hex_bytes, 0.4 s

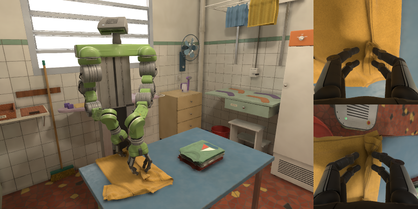R -198 566 1041, 27 94 20, 75 -34 57, 28, tips 18 -22 146, 18 22 146, -18 22 147, -18 -22 146. L -95 563 851, 5 100 4, 93 -6 36, 30, tips 18 23 146, 18 -23 146, -18 -23 146, -18 23 146. Base. Camera 599, -1 26 97, 100 2 0

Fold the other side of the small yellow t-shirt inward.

7FE79075399E809804C1B8008008008008008008008008008008008007D673B77189B7DE7FAC37800800800800800800800800800800800800800800800
